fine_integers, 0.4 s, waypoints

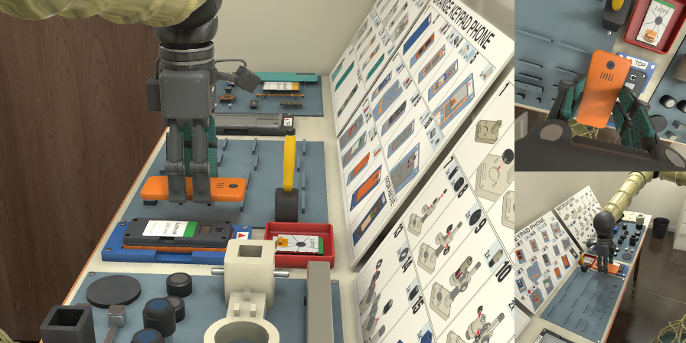R 591 -83 65, 1 0 -100, 0 -100 0, 55. Base. Camera 726 -852 404, -6 92 -39, 100 7 0
59111,-8267,6457,-31397,70,-100,5498,0,0,0

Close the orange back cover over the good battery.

57951,-13265,5390,-31456,86,-25,4507,5,2,0
